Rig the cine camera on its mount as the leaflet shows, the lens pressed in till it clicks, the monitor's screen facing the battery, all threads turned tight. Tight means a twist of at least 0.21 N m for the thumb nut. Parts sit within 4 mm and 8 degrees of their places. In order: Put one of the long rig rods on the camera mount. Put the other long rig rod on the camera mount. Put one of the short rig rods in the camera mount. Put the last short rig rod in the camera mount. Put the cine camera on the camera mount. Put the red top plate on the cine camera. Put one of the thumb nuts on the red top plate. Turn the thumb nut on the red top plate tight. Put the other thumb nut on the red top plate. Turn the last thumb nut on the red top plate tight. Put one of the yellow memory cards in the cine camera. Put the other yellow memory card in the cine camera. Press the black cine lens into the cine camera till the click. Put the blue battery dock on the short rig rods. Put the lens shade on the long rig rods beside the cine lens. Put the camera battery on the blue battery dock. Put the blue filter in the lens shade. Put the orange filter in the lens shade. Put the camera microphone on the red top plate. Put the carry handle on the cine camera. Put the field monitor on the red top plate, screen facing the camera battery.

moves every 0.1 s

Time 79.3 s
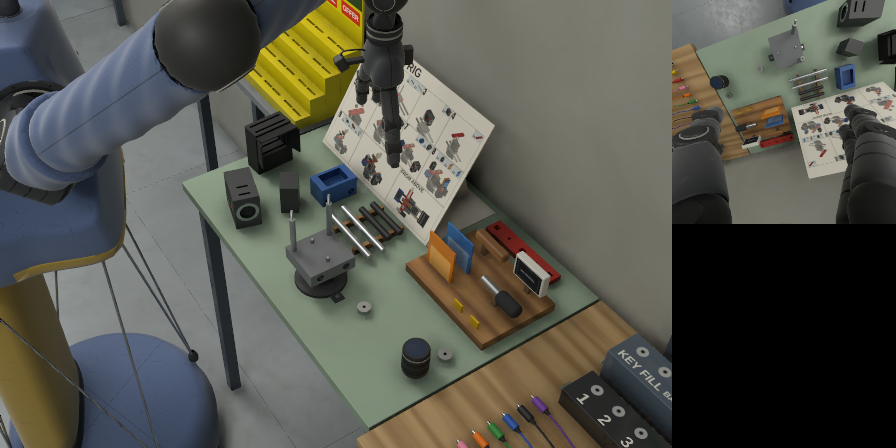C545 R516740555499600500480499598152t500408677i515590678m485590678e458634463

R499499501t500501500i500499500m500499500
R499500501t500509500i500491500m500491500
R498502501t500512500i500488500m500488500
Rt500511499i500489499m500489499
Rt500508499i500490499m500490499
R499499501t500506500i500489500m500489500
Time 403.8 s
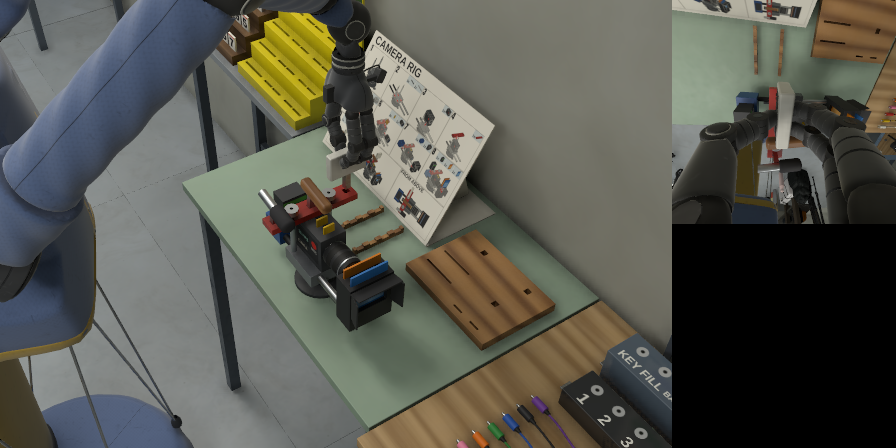C545 R501767568498599487555490417012t500482676i515516678m485516678e462626488

R498507501500501500500
R498509501
R499507501
hold
hold
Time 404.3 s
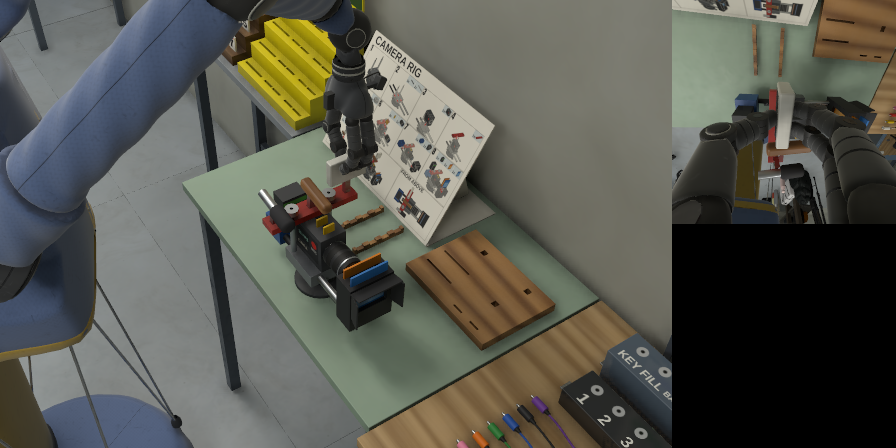C545 R501771569497599487554490417012t500482676i515516678m485516678e464628489

hold
hold
R499501501t500515494i500489496m500488496
R499503501t500503499i500498499m500498499
Rt500499500i500501500m500501500
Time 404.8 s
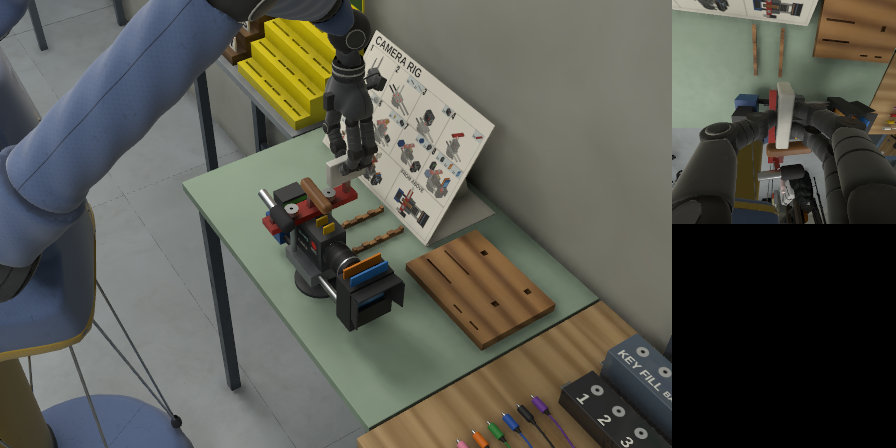C545 R501772569497599487554490417013t500481677i515517678m485517678e465629489

R498499501t500498500i500502500m500502500
R498492501t500497500i500503500m500503500
R499485501t500494500i500506500m500507500
R499481500t500493500i500506500m500507500
R499482500t500496500
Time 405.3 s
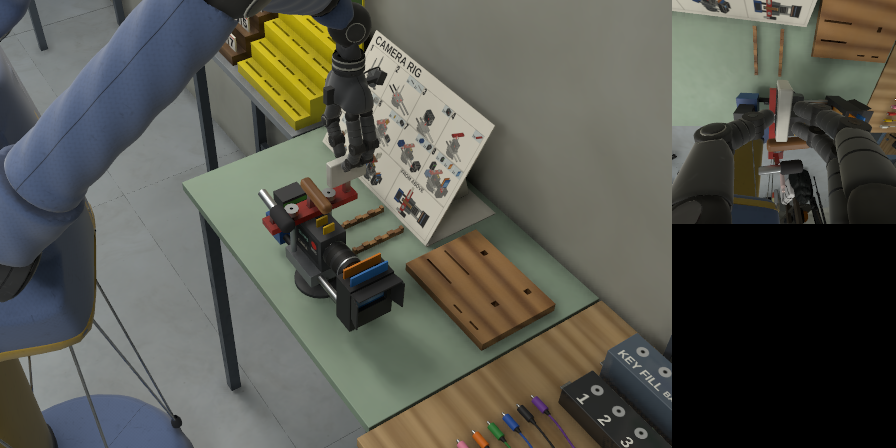C545 R501767568497599487554490417026t500475677i515523678m485523678e463627488

R498488501
Ri500501500
hold
hold
hold
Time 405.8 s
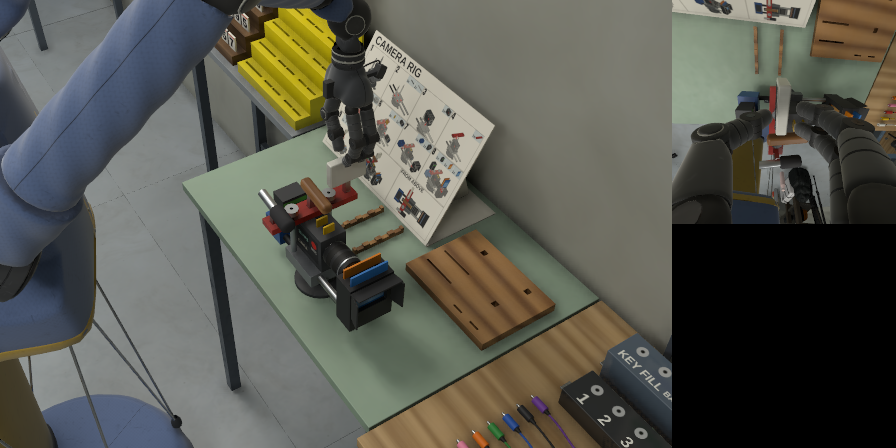C545 R501765569497599487554490417030t500473677i515525678m485526678e462625488

hold
hold
hold
hold
hold
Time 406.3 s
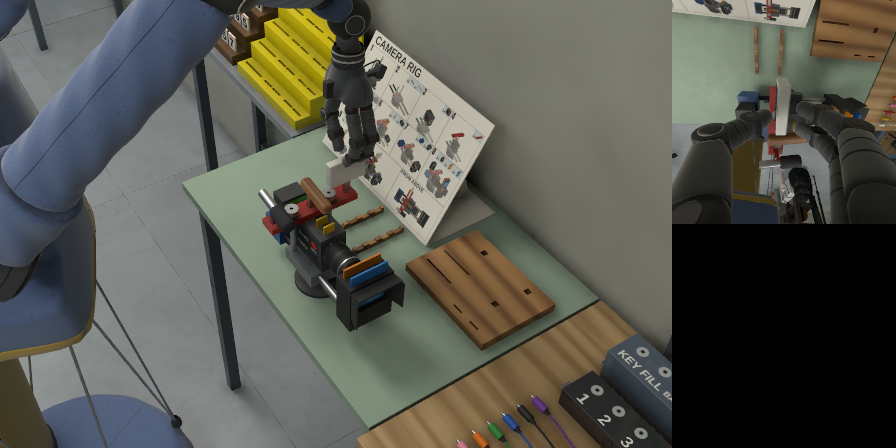C545 R500765568497599487554490417030t500473677i515525678m485526678e462625487

hold
R499485501t500496500i500505500m500504500
R499470501t500487500i500513500m500513500
R498456501t500480500i500521500m500520500
R498451500t500480500i500521500m500521500
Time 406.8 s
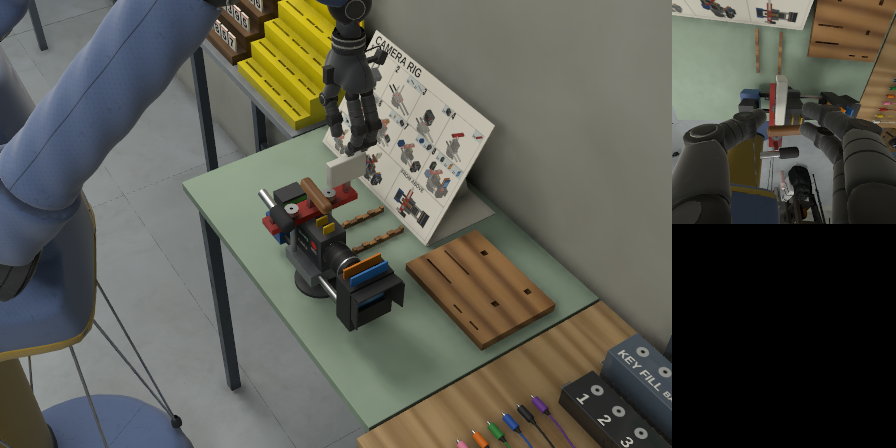C545 R501755569498599487554491417053t500461677i515537678m485537679e457621486

R498454500e475481501
R499464501499500500500e479485504
R499479502
R499492501
hold
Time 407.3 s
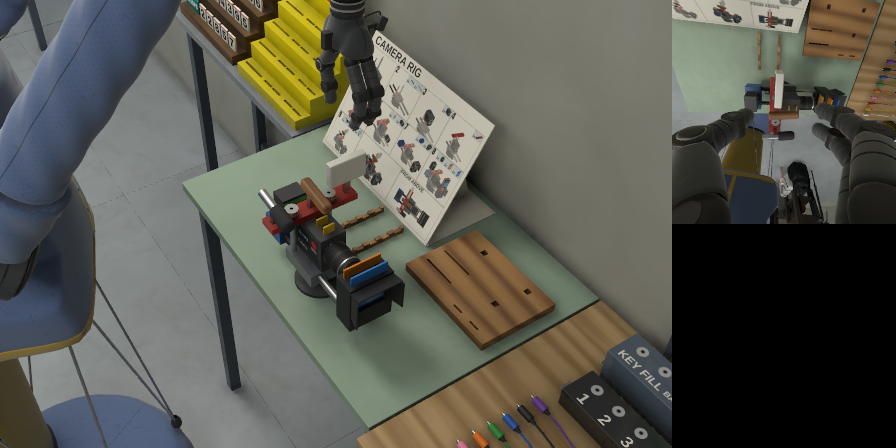C545 R500740569498599487554490417079t500449677i515551678m485551678e448614486

hold
R498499501
hold
hold
hold
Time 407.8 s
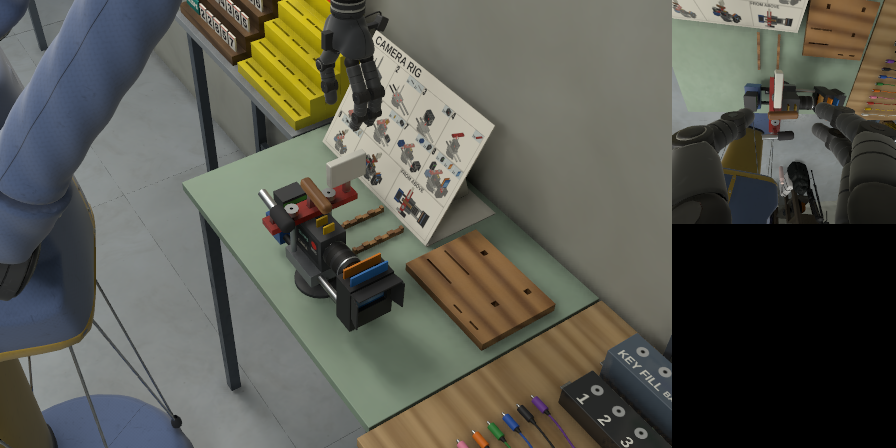C545 R500740568498599487554490417079t500449677i515551678m485551678e448614486

hold
hold
hold
hold
hold
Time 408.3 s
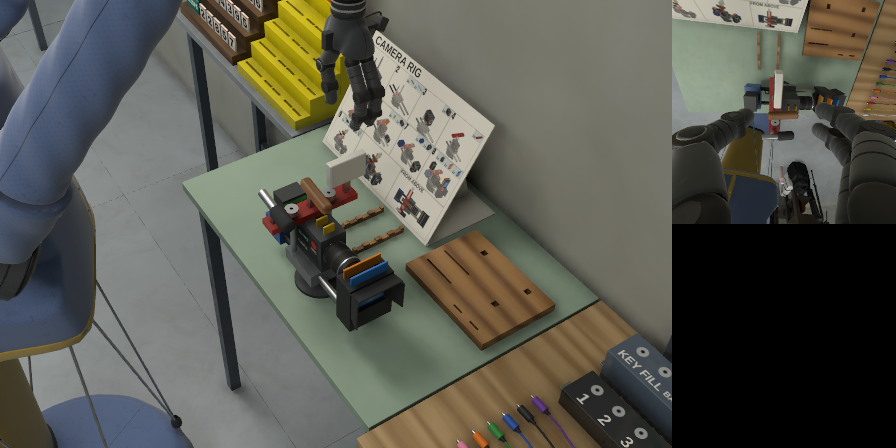C545 R501740568498599487554490417079t500449677i515551678m485551678e448614486

hold
hold
hold
hold
hold
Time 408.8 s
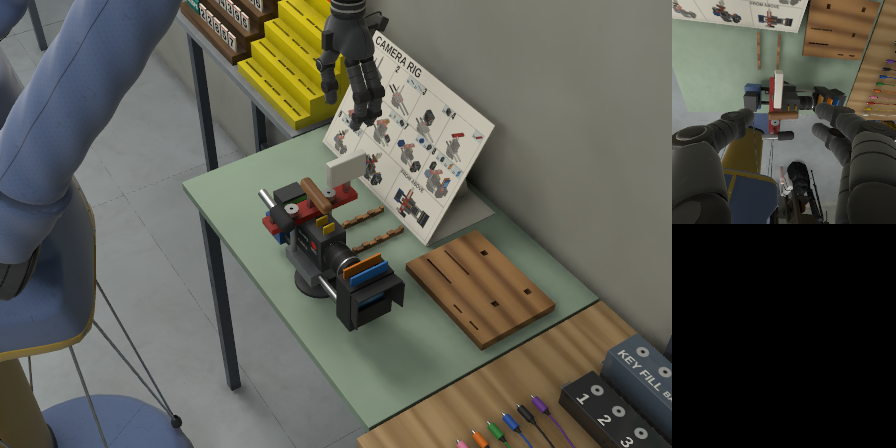C545 R501740568498599487554490417079t500449677i515551678m485551678e448614486

done
